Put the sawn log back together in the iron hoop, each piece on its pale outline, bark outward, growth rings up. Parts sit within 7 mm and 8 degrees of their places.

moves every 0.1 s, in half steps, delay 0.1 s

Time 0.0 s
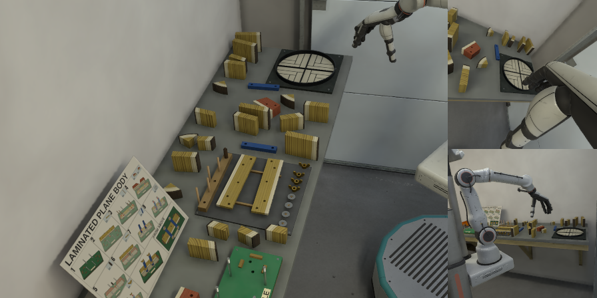C542 R621755655501600500435501576136t521485675i530648677m506649678r482650673l460647646e706680550

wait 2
Ri501500500m501500500r500485502l500497502
Ri503500500m502500500r501441491l502469509
Ri503500500m503500500r502417458l509424494
Rr503432425l510415454
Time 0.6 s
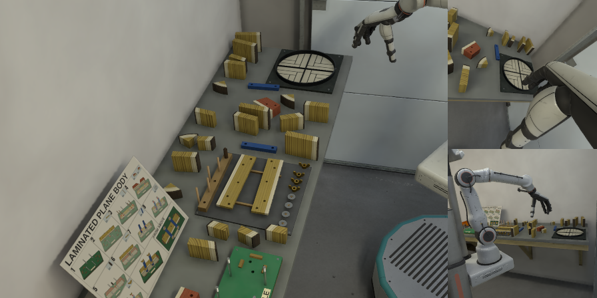C542 R621755655501600500435501576136t521485675i533648677m508649678r483586659l464606654e706680550

Rr502471436l506448436
Rr501495468l501487452
Rl500502483
Rr501500497l501500495
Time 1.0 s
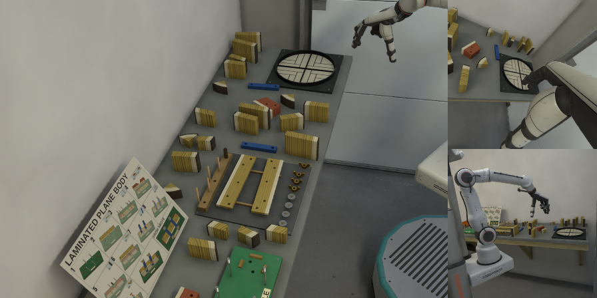C542 R621755655501600500435501576136t521484675i533648677m509649678r485556596l469554589e706680550

Rl501500497 B503501503
Rl501500497 B511503510
R498500501 B521507520
Rl500501498 B531511530
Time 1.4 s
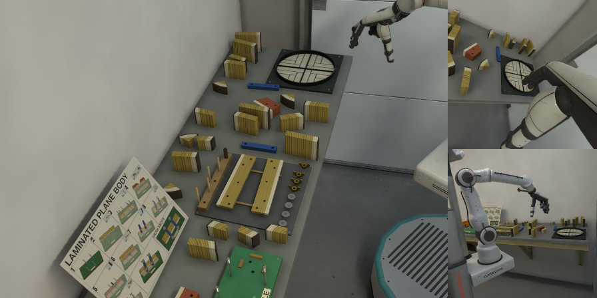C542 R617755655500600500434500575136t521484675i533648677m509649678r486557594l470554586e705680551

B541514538
B549517546
B555520552
B558522556
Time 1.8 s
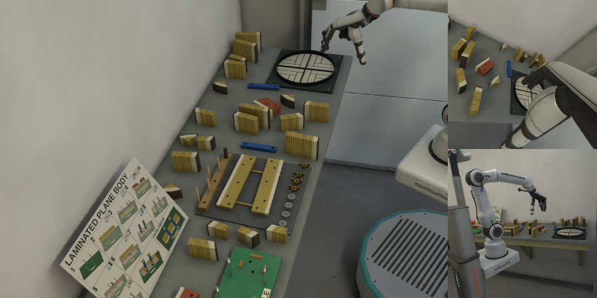C542 R582755652500600500423500564136t521484675i533648677m509649678r486557594l469555585e683680562

B561523559
B562523560
B562523561
B559522558
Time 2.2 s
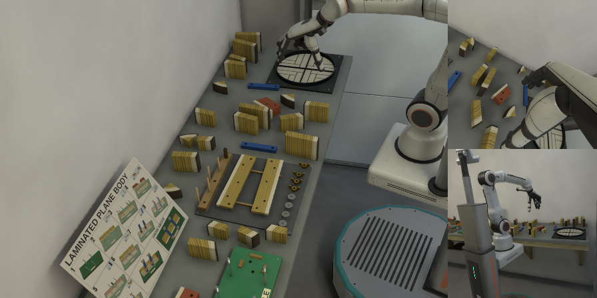C542 R541755641501600500413501549136t521484675i533648677m509649678r486557594l469555585e656680571

B554520552
B548517546
R504498499 B540514540
B532511532
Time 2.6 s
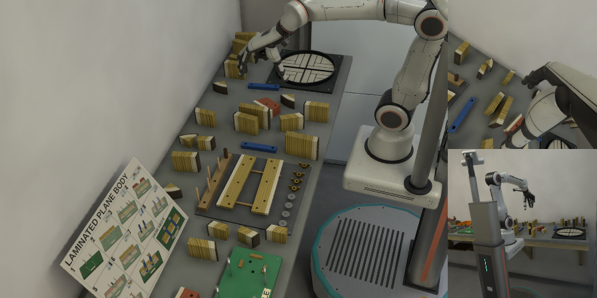C542 R509755627501600500407501536136t521484675i533648677m509649678r486557594l469555585e634680574

B522507522
B512504512
hold
hold
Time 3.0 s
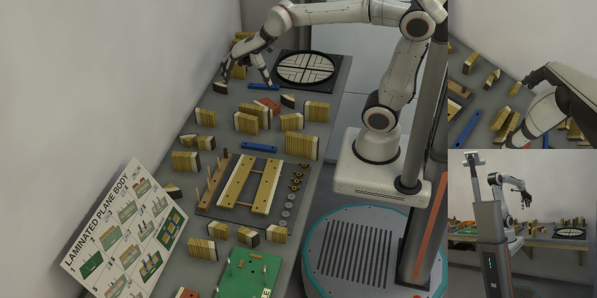C542 R501755622501600500405501532136t521484675i533648677m509649678r486557594l469555585e628680574

hold
hold
hold
hold
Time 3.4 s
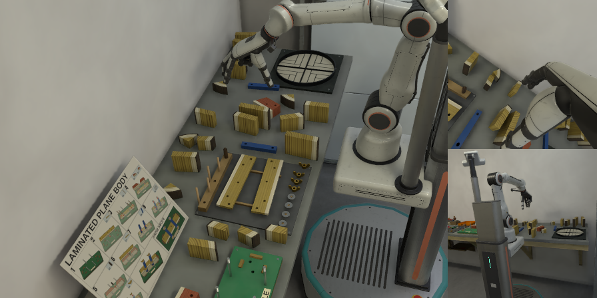C542 R501755622501600500405501533136t521484675i533648677m509649678r486557594l469555585e628680574

R490504490500496500500t500503501i501494501m500497500
R476512478500492500500t500508501i501489501m500492500
R460522462500488500500t500512501i500486500m500488500
R446528450500484500500t500512500i500489500m500488500
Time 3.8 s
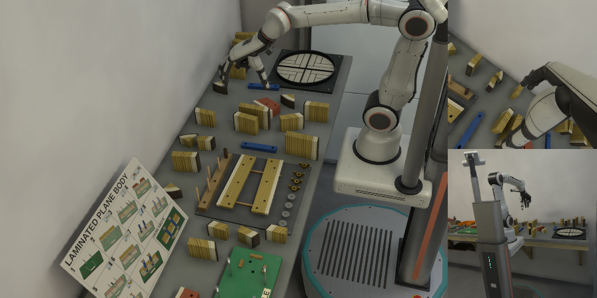C542 R498757619501600500404501529129t521491677i534639678m509643678r486557594l469555585e626679575

R438534441500480500500t500511500i500489500m500488500
R431536436498478501500t500512500i500487500m500488500
R429536433498476504500t500513500i500488500m500488500
R429536433498476504500t500512500i500488500m500488500
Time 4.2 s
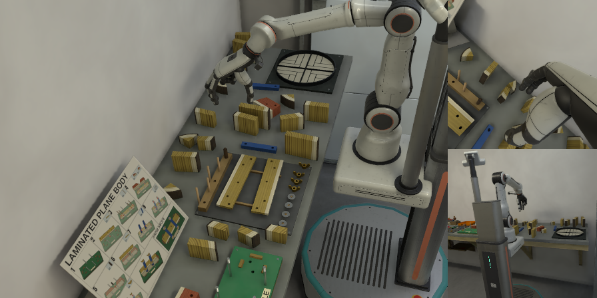C542 R482765604502600501401502511093t521508677i534620678m509625678r486557594l469555585e613678581

R430536434500478503500t500511500i500495500m500488500
R430536434500478503500t500509500i500495500m500495500
R429538433497478502500t500503500i500497500m500495500
R430536434497478502500t500503500
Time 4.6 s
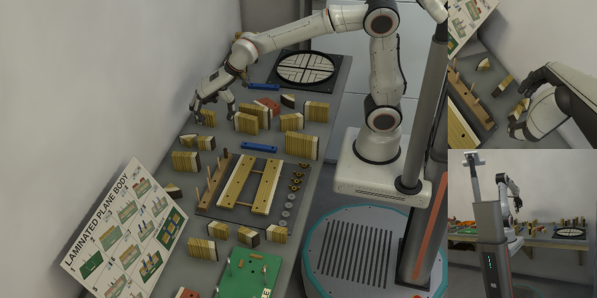C542 R467774589502600501400502495072t521520677i534613678m509615678r486557594l469555585e597680583

R430536434498478504500t500505500i500497500m500496500r499500499l501500499
R429536433498476504500t500501500i500499500m500499500r499500500l501500500
R429536433498476504500
R430534434498478504500i500501500
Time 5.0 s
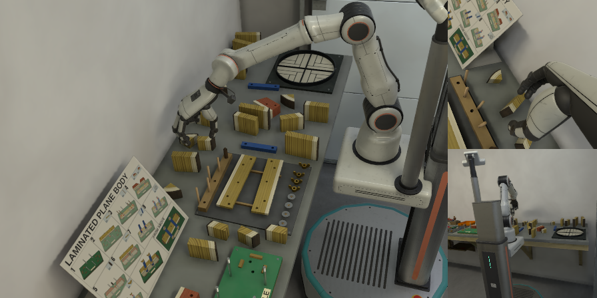C542 R453781576502600501402502479067t522522677i534611678m509612678r486557593l470555585e584683582

R432536433498478504500
R433536435498478504500
R431536436497478502500
R431538436497478502500
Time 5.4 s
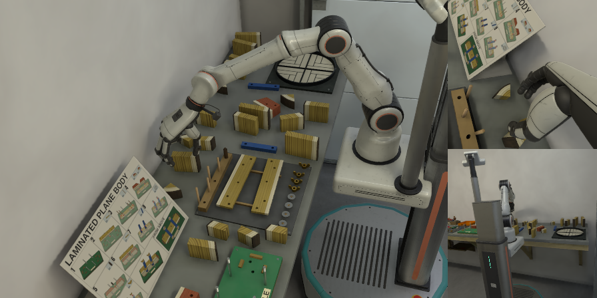C542 R436790560502600501408502461069t521521677i534611678m509612678r486557594l470555585e562694579

R439540443498480504500
R449536450498484504500
R464530464498488504500
R479522481498494504500
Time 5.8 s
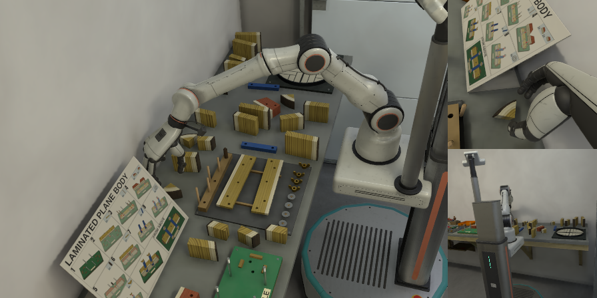C542 R425799549502600501414502450069t521521677i534611678m509612678r486557594l470555585e550705576

R491510494
R497500500
hold
hold
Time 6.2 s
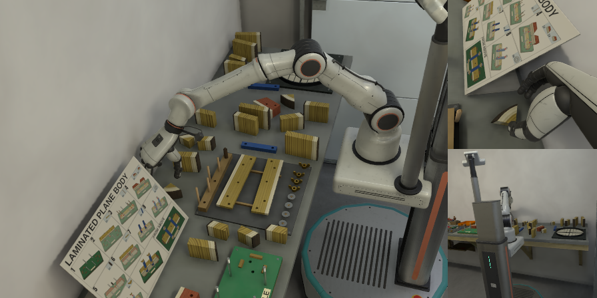C542 R423801548501600501414501449069t521521677i534611678m509612678r486557594l470555585e548707576

hold
hold
R504496502
R507494503
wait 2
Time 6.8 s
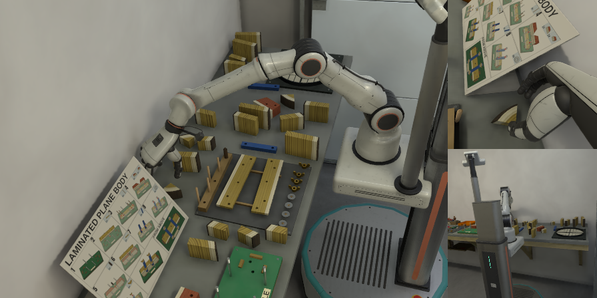C542 R424800548500600500414500449069t521521677i534611678m509612678r486557594l470555585e549706576

hold
R501512504500498500500
R501526509
R503540510
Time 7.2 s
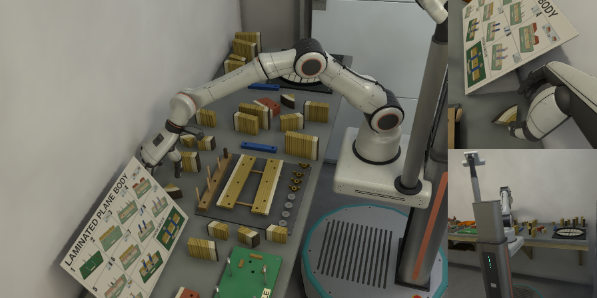C542 R424802548500600501414501448069t521521677i534611678m509612678r486557594l470555585e548707576

R503544508
R504540505
R502530503500498500500
R502514503
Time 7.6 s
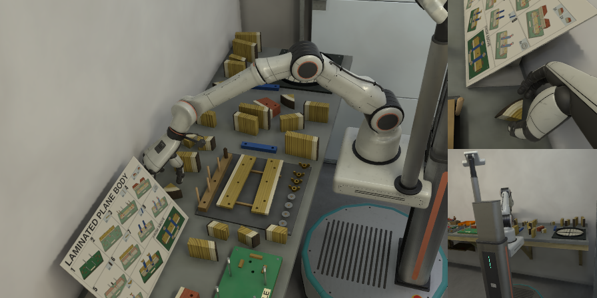C542 R424812549501600501414501448069t521521677i534611678m509612678r486557594l470555585e546710577

hold
hold
hold
Rt500503500i500497500m500497500
Rt500509500i500492500m500491500
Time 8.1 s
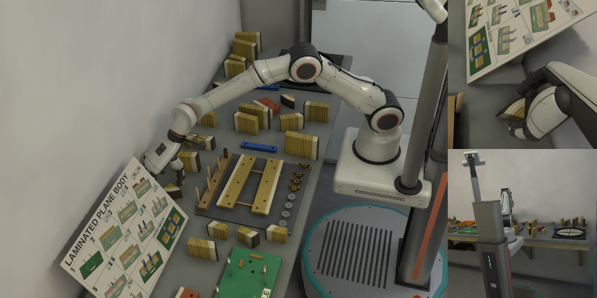C542 R424813550501600500415501448068t521521677i534611678m509611678r486557594l470555585e545710577

Rt500512500i500488500m500488500
Rt500511500i500488500m500488500
Rt500510500i500489500m500489500
Rt500497500i500500499m500495500
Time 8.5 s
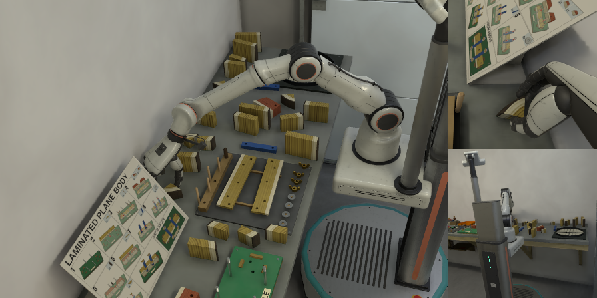C542 R424813550501600500415501448044t521532677i534598679m508597678r486557594l470555585e545710577

Rt500501499i500498499m500500499
Rt500506498i499496499m500499499r500501499l500501499
Rt501512498i499493499m500498499r500500496l501500496
Rt501513498i499492499m500495499l501501496
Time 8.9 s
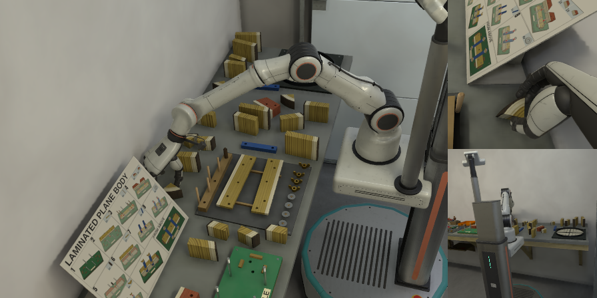C542 R424813550501600500415501448043t521533676i534598678m508596678r486557592l470556583e545710577

R503494500r500500496l501501496
R503480500t501512498i499491499r500500496l501501496
R504462502i498490498r500501496
R506434508498504501500r500501496l500501497
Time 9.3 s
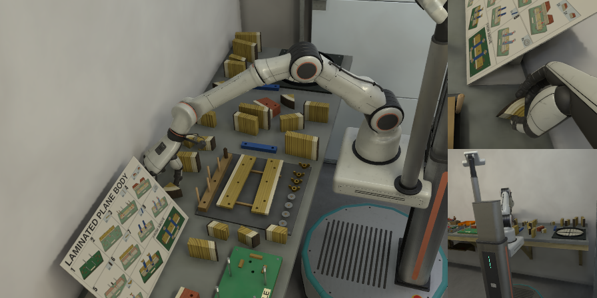C542 R424809550501600500415501448040t521534676i535598679m508594677r486557586l470557578e547709577

R514414519500508500500r500501496l500501497
R528410539500514500500
R539422558500520500500r500501496l500501497
R550442575499528498500
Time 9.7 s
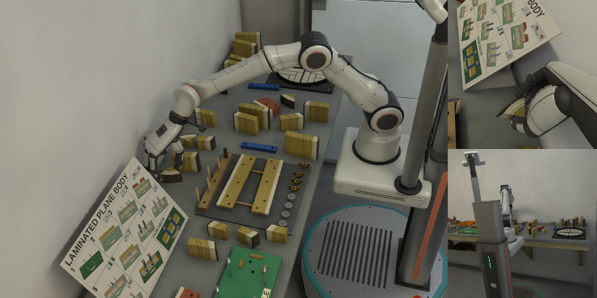C542 R429792557500600500410500457040t521534676i534598679m508593677r486558582l469558575e556699579

R554460584500532497500
R559478591502534499500r499502499l500501499
R558490594502534499500
R558498597500534497500
